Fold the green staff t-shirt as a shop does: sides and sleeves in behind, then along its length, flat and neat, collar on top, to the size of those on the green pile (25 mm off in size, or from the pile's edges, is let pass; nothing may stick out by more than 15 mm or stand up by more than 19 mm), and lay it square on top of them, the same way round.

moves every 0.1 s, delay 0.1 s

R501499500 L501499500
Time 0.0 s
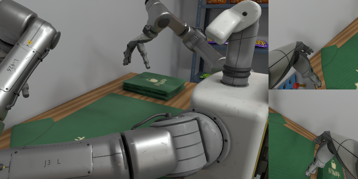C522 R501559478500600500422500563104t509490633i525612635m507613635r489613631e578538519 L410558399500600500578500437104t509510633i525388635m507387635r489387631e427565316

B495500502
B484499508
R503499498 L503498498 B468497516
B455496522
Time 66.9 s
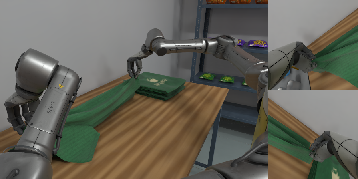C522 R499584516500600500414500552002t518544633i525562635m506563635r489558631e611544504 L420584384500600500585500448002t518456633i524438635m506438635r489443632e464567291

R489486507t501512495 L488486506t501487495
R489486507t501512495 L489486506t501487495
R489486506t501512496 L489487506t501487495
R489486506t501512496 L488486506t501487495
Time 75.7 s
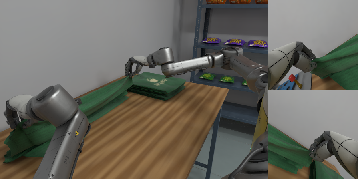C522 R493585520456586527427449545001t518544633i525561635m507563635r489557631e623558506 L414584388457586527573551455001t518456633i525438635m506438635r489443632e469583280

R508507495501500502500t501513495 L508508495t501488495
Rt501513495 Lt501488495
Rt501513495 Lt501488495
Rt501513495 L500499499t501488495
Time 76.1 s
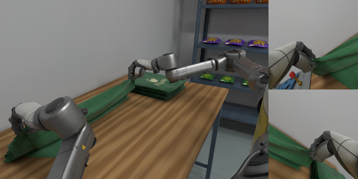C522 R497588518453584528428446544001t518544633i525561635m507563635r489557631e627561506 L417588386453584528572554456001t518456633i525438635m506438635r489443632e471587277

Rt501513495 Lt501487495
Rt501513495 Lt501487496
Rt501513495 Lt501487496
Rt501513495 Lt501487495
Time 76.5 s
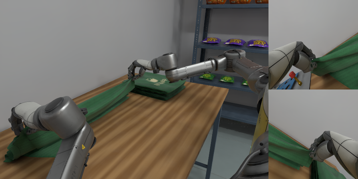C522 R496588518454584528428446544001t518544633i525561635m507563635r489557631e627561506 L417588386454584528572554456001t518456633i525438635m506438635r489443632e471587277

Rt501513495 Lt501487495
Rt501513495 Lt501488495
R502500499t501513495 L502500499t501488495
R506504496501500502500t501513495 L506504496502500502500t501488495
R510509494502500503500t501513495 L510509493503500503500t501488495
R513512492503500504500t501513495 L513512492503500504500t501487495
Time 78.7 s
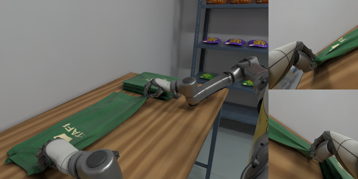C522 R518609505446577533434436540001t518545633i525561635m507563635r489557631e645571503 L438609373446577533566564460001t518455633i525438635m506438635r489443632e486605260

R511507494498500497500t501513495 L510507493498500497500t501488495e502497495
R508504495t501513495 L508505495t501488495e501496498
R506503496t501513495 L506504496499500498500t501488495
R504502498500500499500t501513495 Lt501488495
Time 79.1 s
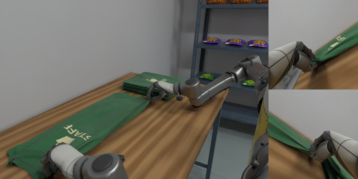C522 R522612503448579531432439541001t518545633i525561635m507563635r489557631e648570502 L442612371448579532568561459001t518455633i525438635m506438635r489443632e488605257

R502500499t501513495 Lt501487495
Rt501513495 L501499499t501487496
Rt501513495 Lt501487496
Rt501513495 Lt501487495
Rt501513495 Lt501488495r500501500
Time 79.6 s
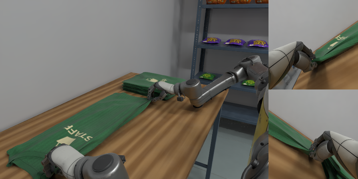C522 R522613502449580531432440541001t518545633i525561635m507563635r489557631e648570502 L443612370449580531568560458001t518455633i525438635m506438635r489443632e488604257

Rt501513495 Lt501488495
Rt501513495 Lt501488495
Rt501513495 Lt501487495
Rt501513495 Lt501487495
Rt501513495 Lt501487495
Rt501513495 Lt501488495
Rt501513495 Lt501488495
Rt501513495 Lt501487495
Rt501513495 Lt501487495
Rt501513495 Lt501487495
Rt501513495 Lt501487495
Rt501513495 Lt501487495
Rt501513495 Lt501487495
Rt501513495 Lt501487495
Rt501513495 Lt501487495
Rt501513495 Lt501487495
Rt501513495 Lt501487495
Rt501513495 Lt501487495
Rt501513495 Lt501487495
Rt501513495 Lt501487495
Rt501513495 Lt501487495
Rt501513495 Lt501487495
Rt501513495 Lt501487495
Rt501513495 Lt501487495
Rt501513495 Lt501487495
Rt501513495 Lt501487495
Rt501513495 Lt501487495
Rt501513495 Lt501487495
Rt501513495 Lt501487495
Rt501513495 Lt501487495
Rt501513495 Lt501487495
Rt501513495 Lt501487495
Rt501513495 Lt501487495
Rt501513495 Lt501487495
Rt501513495 Lt501487495
Rt501513495 Lt501487495
Rt501513495 Lt501487495
Rt501513495 Lt501487495
Rt501513495 Lt501487495
Rt501513495 Lt501487495
Rt501513495 Lt501487495
Rt501513495 Lt501487495
Rt501513495 Lt501487495
Rt501513495 Lt501487495
Rt501513495 Lt501487495
Rt501513495 Lt501487495
Rt501513495 Lt501487495
Rt501513495 Lt501487495
Rt501513495 Lt501487495
Rt501513495 Lt501487495
Rt501513495 Lt501487495
Rt501513495 Lt501487495
Rt501513495 Lt501487495
Rt501513495 Lt501487495
Rt501513495 Lt501487495
Rt501513495 Lt501487495
Rt501513495 Lt501487495
Rt501513495 Lt501487495
Rt501513495 Lt501487495
Rt501513495 Lt501487495
Rt501513495 Lt501487495
Rt501513495 Lt501487495
Rt501513495 Lt501487495
Rt501513495 Lt501487495
Rt501513495 Lt501487495
Rt501513495 Lt501487495
Rt501513495 Lt501487495
Rt501513495 Lt501487495
Rt501513495 Lt501487495
Rt501513495 Lt501487495
Rt501513495 Lt501487495
Rt501513495 Lt501487495
Rt501513495 Lt501487495
Rt501513495 Lt501487495
Rt501513495 Lt501487495
Rt501513495 Lt501487495
Rt501513495 Lt501487495
Rt501513495 Lt501487495
Rt501513495 Lt501487495
Rt501513495 Lt501487495
Rt501513495 Lt501487495
Rt501513495 Lt501487495
Rt501513495 Lt501487495
Rt501513495 Lt501487495
Rt501513495 Lt501487495
Rt501513495 Lt501487495
Rt501513495 Lt501487495
Rt501513495 Lt501487495
Rt501513495 Lt501487495
Rt501513495 Lt501487495
Rt501513495 Lt501487495
Rt501513495 Lt501487495
Rt501513495 Lt501487495
Rt501513495 Lt501487495
Rt501513495 Lt501487495
Rt501513495 Lt501487495
Rt501513495 Lt501487495
Rt501513495 Lt501487495
Rt501513495 Lt501487495
Rt501513495 Lt501487495
Rt501513495 Lt501487495
Rt501513495 Lt501487495
Rt501513495 Lt501487495
Rt501513495 Lt501487495
Rt501513495 Lt501487495
Rt501513495 Lt501487495
Rt501513495 Lt501487495
Rt501513495 Lt501487495
Rt501513495 Lt501487495
Rt501513495 Lt501487495
Rt501513495 Lt501487495
Rt501513495 Lt501487495
Rt501513495 Lt501487495
Rt501513495 Lt501487495
Rt501513495 Lt501487495
Rt501513495 Lt501487495
R501499499499500499500t501513495 L501499499t501487495
R502499498499500498500t501513495 L502499498499500499500t501487495
R504499498499500497500t501513495 L503500497498500497500t501487495
R505500498498500497500t501513495 L504500497498500496500t501487495
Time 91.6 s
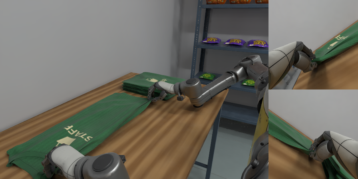C522 R523613502450581531431442542001t518545633i525561635m507563635r489557631e648569502 L443612370450581530569559458001t518455633i525438635m506438635r489443632e488604257

R504500497497500496500t501513495 L505500497498500496500t501487495
R504500497497500496500t501513495 L505499497497500496500t501487495
R504499497498500496500t501513495 L504500497497500496500t501487495
R504499498499500497500t501513495 L503500498498500497500t501487495
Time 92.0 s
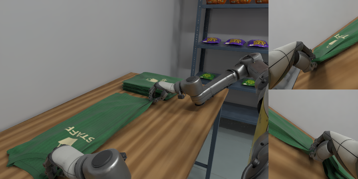C522 R525613501455585527428447544001t518544633i525561635m507563635r489557631e648566502 L445613369455585527572553456001t518455633i525438635m506438635r489443632e486601256

R503499498499500498500t501513495 L503499498499500498500t501487495
Rt501513495 Lt501487495
R501499499499500499500t501513495 Lt501487495
Rt501513495 Lt501487495
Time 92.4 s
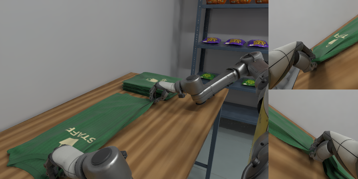C522 R525614500457586526426450545001t518544633i525561635m507563635r489557631e649565502 L446613369457586526574550455001t518455633i525438635m506438635r489443632e486599256

Rt501513495 Lt501487495
Rt501513495 Lt501487495
Rt501513495 Lt501487495
Rt501513495 Lt501487495
Rt501513495 Lt501489496i499510497m500505498
Rt500509497i498493498m499496499r500501500 L501499499499500499500t500491497i499508497m500504498
R501499499500500499500t499500500i499498500m499499500r500504500 L501499499499500498500t500492498i499508498m500504499
R502498499499500498500t499494501i500502500m500501500r500507500 L501498499499500498500t500495498i499505498m500502499r500499499
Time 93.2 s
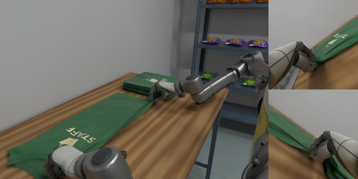C522 R525613500457587526426450545001t518544633i525561635m507562635r489557631e649564502 L446613369457587526574550455001t518456633i525438635m506438635r489443632e486599256

R502498499499500498500t499494501r500505500 L501498499499500498500t499501500i499501499m501500500r500495499
R502497499499500498500t499491501i500506500m500504500r500506500 L502498499499500498500t498509501i500496500m500496500r500492499
R501498499499500498500t499497500i500502500m500501500r500502500 L502498498499500498500t499506501i500498500m500499500r500494500
R501497499499500498500t499496500i500504500m500503500r500504500 L501498498498500498500t499508501i500495500m500496500r500494501
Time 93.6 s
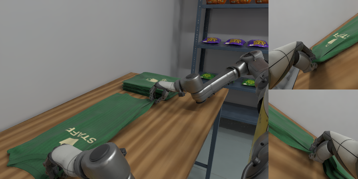C522 R526613500460588524425453546011t516537634i525564635m507564635r489564631e649563502 L446613368460588525575547454006t517459634i525437635m507437635r489439631e485598257

R502498498498500498500t500499500i500501500m500501500r500502500 L501498499498500498500t500502500i500499500m500499500r500498501
R502498499498500498500t499496500i500504500m500505500r500505500 L502498499499500498500t499504500i500496500m500496500r500495500
R502498499499500498500t500499500i500501500m500502500r500501500 L503498499499500498500t500501500i500499500m500499500r500498500
R502497499499500497500t499496500i500504500m500504500r500504500 L502498498499500497500t499504500i500496500m500496500r500495500
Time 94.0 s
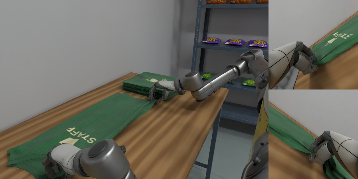C522 R526613500463590522423457547018t516534634i525567635m507567635r489568631e648561502 L447612368463590523577544453015t516466634i525434635m506434635r489433632e484596257

R502497498499500497500t500499500i500501500m500501500r500501500 L502498498498500497500t500501500i500499500m500498500r500499500
R502497498499500497500t499496500i500504500m500504500r500504500 L502498498498500498500t499504500i500496500m500495500r500496500
R503497498498500498500t500499500i500501500m500501500r500501500 L503497498498500498500t500501500i500499500m500499500r500499500
R504497497498500497500t499496500i500504500m500504500r500504500 L504497498498500497500t499504500i500495500m500496500r500496500
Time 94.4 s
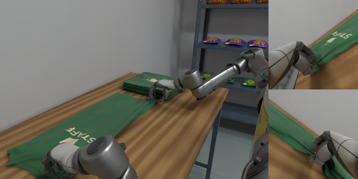C522 R527612499466592521422460548024t515531634i525570635m507571635r489571631e648559502 L447612367466592520578540452022t515468634i525431635m506430635r488429631e483594257

R506496496498500497500t500499500i500501500m500501500r500501500 L506496497498500496500t500501500i500498500m500499500r500499500
R507495496498500496500t499496500i500504500m500504500r500504500 L507495495498500496500t499504500i500496500m500496500r500496500
R508494495497500495500t500499500i500501500m500501500r500501500 L508494494498500496500t500501500i500499500m500499500r500499500
R508492494497500495500t499496500i500504500m500504500r500504500 L508492495497500495500t499504500i500496500m500496500r500496500
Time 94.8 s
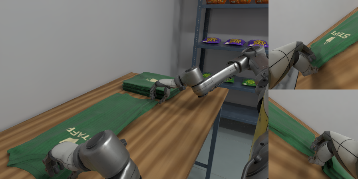C522 R529611498471594518420466549030t515528634i525574635m507574635r489574631e649556502 L450611366471594518580534451028t515471634i525427635m507427635r488426632e482591257

R507489495497500494500t500499500i500501500m500501500r500501500 L507489496496500494500t500501500i500499500m500499500r500499500
R507485497496500493500t499496500i500504500m500504500r500504500 L506484496496500493500t499504500i500496500m500496500r500496500
R506480497495500492500t500499500i500501500m500501500r500501500 L505481496495500492500t500501500i500499500m500499500r500499500
R504478497496500493500t499496500i500504500m500504500r500504500 L504478497495500493500t499504500i500496500m500496500r500496500
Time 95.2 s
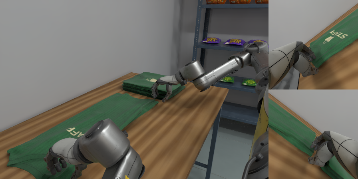C522 R532607496479597513417475550036t514525634i525577635m507577635r489578631e650551501 L453607364479597513583525449035t514474634i525424635m507424635r488423632e480584257

R501478498497500494500t500499500i500501500m500501500r500501500 L502478499496500494500t500501500i500499500m500499500r500499500
R499479500497500495500t499496500i500504500m500504500r500503500 L500478500497500494500t499504500i500496500m500496500r500496500
R498478501497500495500t500499500i500501500m500501500r500501500 L498479501497500495500t500501500i500499500m500499500r500499500
R498478501497500496500t499496500i500504500m500503500r500504500 L497479501498500496500t499504500i500496500m500496500r500496500
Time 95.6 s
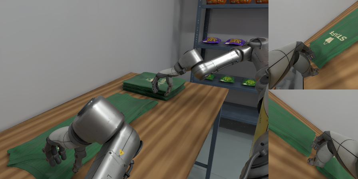C522 R533599496488599507416486552042t514522634i525580636m507580635r489581631e648546500 L454598364488599507584514448041t514477634i525420635m507420635r488420632e477575260

R497478501498500496500t500499500i500501500m500501500r500501500 L497479502498500497500t500501500i500499500m500499500r500499500
R495478502499500497500t499496500i500503500m500504500r500504500 L495478502498500497500t499504500i500497500m500497500r500497500
R494479503499500498500t499494500i500506500m500506500r500506500 L495480503t499507500i500494500m500494500r500494500
R496487502t499491500i500509500m500509500r500509500 L496487502t498510500i500491500m500491500r500491500
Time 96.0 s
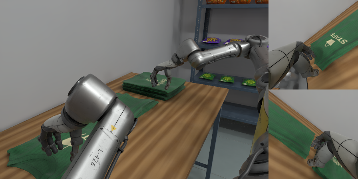C522 R532590496493600504415492552048t513519634i525583636m507583636r489584631e645543501 L452590365493600504585508448047t513480634i525417635m507417635r488417632e474569264

Rt499492500i500508500m500507500r500507500 Li500492500m500492500r500492500
hold
hold
R501499500 L501499499
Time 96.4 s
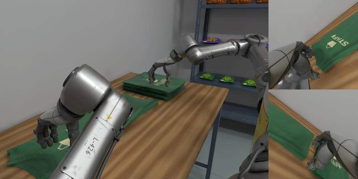C522 R531587497494600503415493552067t512510634i525592636m507592636r489593631e644543501 L451587365494600504585507448066t512490634i525408635m507408635r488407632e473568265

hold
R501497499e499496500 L501497499e500495501
R501492499e498492500 L501493500e500491501
R501485499e498486500 L501485499e499485501
R501479499e498483501 L501479499e499482502
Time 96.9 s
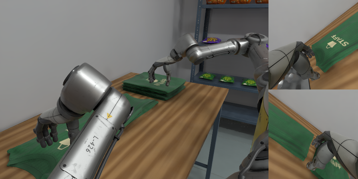C522 R531586497494600503415493552068t512509634i525593636m507592636r489593631e644541501 L451586365494600504585507448066t512490634i525408635m507407635r488407632e473566265

R501473499e498478501 L500473499e499477502
R501472500e498476501 L501472499e499475502
R500473500e498476501 L501473499e499476502
R500477499e498478501 L501477499e499478502
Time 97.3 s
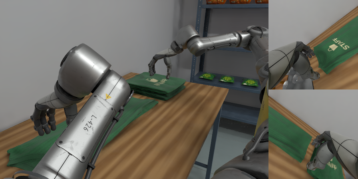C522 R531576497494600504415493552068t512509634i525593636m507592636r489593631e644532501 L451575365494600504585507448066t512490634i525407635m507407635r488407632e473556265

R501478499e498479501 L500478500e499479502
R501477499e498479501 L501478499e499479501
R501475499e498478501 L501475499e499477502
R501475499e498478501 L501475499e499477502
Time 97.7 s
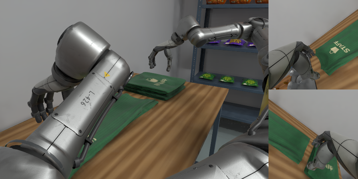C522 R531566497494600503415493552068t512509634i525593636m507592636r489593631e644522501 L451566365494600504585507448066t512490634i525407635m507407635r488407632e473547265

R501477499e498478501 L501476499e499478502
R501479499e498478501 L501480499e500479501
R500484499e498480501 L501484499e500482500
R501491499 L500491499e500490500
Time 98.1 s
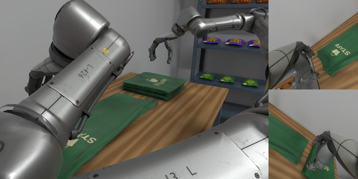C522 R531557497494600503415493552068t512509634i525593636m507592636r489593631e644512501 L451556365494600504585507448066t512490634i525407635m507407635r488407632e473537265

hold
R501499500
hold
hold
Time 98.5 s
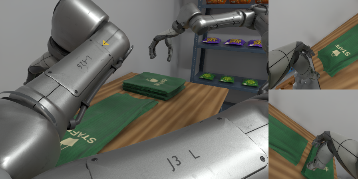C522 R531555497494600503415493552068t512509634i525593636m507592636r489593631e644509500 L451555365494600504585507448066t512490634i525407635m507407635r488407632e474534265

L502498500
R500499500500499500500 L505499504500499500500
R499500502500498500500 L508501510500498500500t500501499
R498502504500496500500 L513502518500496499500
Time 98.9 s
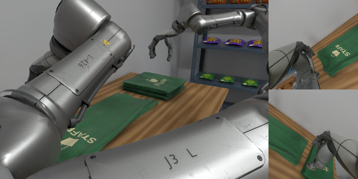C522 R531555497494600503414493551068t512509634i525593636m507592636r489593631e644509501 L452554366494600504586507449066t512490634i525407635m507407635r488407632e473535266

R497503505500495500500m500501500r500501500 L518502524500495499500t500501500i500499500m500499500r500499500
R496503507500494500500 L522503529499494500500
R495503507500493500500 L524504533499493500500e484497547
R495503508500493500500 L526504535500493499500e486486548
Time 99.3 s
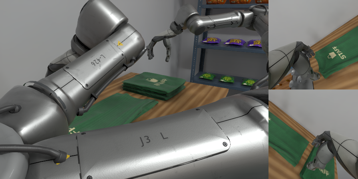C522 R529556500494600503411494544068t512509634i525593636m507593636r489594631e644510501 L459556377494600503589506456068t512491634i525407635m507407635r488406632e467537279

R495504507500493500500t500499500i500501500r500501500 L526504534500493499500t500501500e488478545
R495504507500493500500 L525504533500493499500e492475544
R495502507500493500500m500501500 L525502534500494499500i500499500m500499500r500499500e495473546
R496504507500493499500 L526505533500494499500e499472548
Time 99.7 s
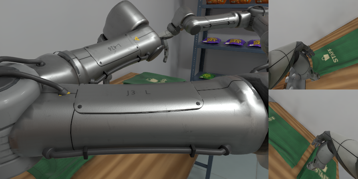C522 R526559503495600502406494535069t512508634i525594636m507593635r489594631e642511501 L470558392495600502594505465069t512492634i525407635m507407635r488406632e463529298

R495504507500493499500 L525504534500493499500e502469548
R494504506500493500500 L525504534500493499500e505469548
R495504506500493500500i500501500m500501500r500501500 L525504534500493499500t500501500e509470549
R495503507500493500500 L525503533501493500500e513470549
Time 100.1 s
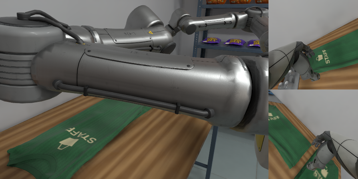C522 R524561507496600501403496525070t512508634i525594636m507594635r489595631e640512502 L480561407496600500597504475070t512492634i525406635m507406635r488405632e463517319

R495503506500493499500t500499500 L525503533501493500500i500499500m500499500r500499500e516469547
R495503506500493499500 L525503533500494499500e520469546
R494503506500494500500 L525504533500494499500e524470546
R494503507500494500500 L525504533501493499500e528470545
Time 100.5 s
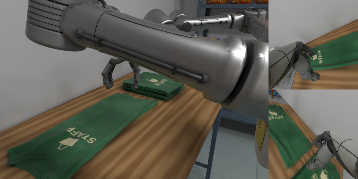C522 R522563510497600500401497515071t511507634i525594636m507595635r489595631e638513503 L490563421497600500599503485071t511493634i525405635m507405635r488405632e470503339

R495504507500493500500i500501500m500501500r500501500 L525503533501493499500t500501500e528480544
R495504506500493499500 L524503533501493499500e525495543
R494503506501493499500t500499500 L524504533500493499500i500499500m500499500r500499500e524503542
R494503506501493499500 L524504533500493499500e530496541
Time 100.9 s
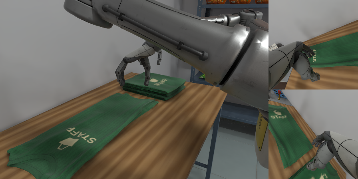C522 R520565513498600500400498505072t511507634i525595636m507595635r489596631e634515504 L501565436498600500600502496072t511493634i525405635m507405635r488404632e481495357

R494504506500493500500 L525504533501493500500t500501500e534494539
R495503507500493500500 L526503533501493500500e533501537
R495503507501493499500t500499500i499501500m500501500r500501500 L525504533501494500500e531509536
R494503507501493499500 L524504533501494499500e532512535
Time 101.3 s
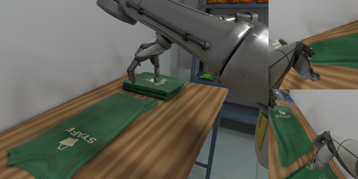C522 R517567517499600500400498494073t511507634i525595636m507596635r489596631e630517505 L511567450499600499600501506073t511494634i525404635m507404635r488404632e495494374

R494503506500493500500i500501500 L524504532501493499500e537507533
R495503505500494500500 L523503529501494500500e540502529
R497502504500495500500 L520502525501495500500i500499500m500499500r500499500e536503524
R497501502501496499500 L515502519501496500500
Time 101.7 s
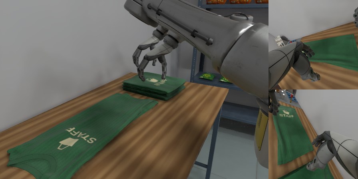C522 R515569520499600500401499485074t511506634i525596636m507596635r489597631e625519505 L521569464500600499599500515074t511494634i525404635m507404635r488404632e510496387

R498500501501497499500 L509501512501497500500
R499500500 L504500505
hold
hold
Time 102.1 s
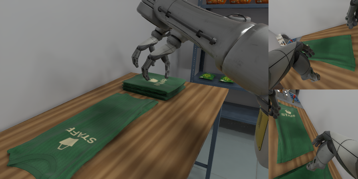C522 R514570521500600500402500481074t511506634i525596636m507596635r489597631e623520506 L524570469500600499598500519074t511494634i525404635m507403635r488403632e518498393

hold
R500499499
hold
hold
